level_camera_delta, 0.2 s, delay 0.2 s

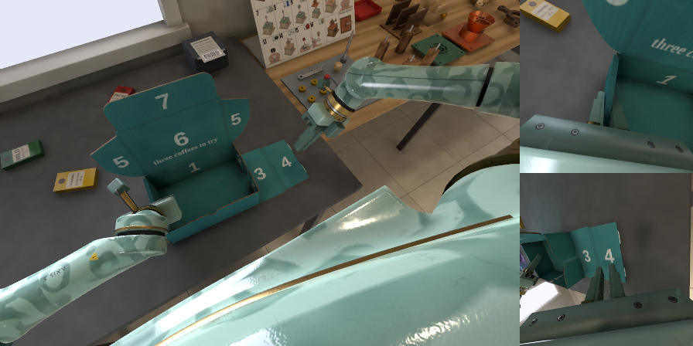R 108 539 380, -52 83 -20, 74 55 39, 10. L -246 566 222, -28 78 56, 90 0 44, 9. Base. Head -30 61. Camera 611, 0 88 48, 100 0 0

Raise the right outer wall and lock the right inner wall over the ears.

R521523513487498516490 L489503494499500500497 B500500500
